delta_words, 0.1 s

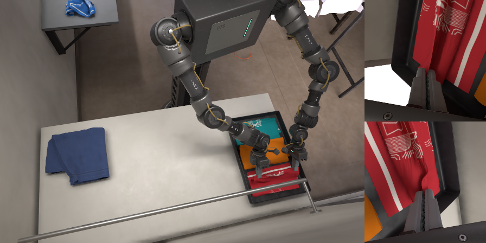R 482 1216 242, 14 70 -70, 14 -71 -69, 2. L 684 1216 282, 14 70 -70, -14 71 69, 2. Base. Camera 2089, 6 91 40, 100 -7 0

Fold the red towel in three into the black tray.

R left 2 down 11 away 7 tipaway 1 close 2 L left 2 down 11 away 7 tipaway 1 close 2 B500500500
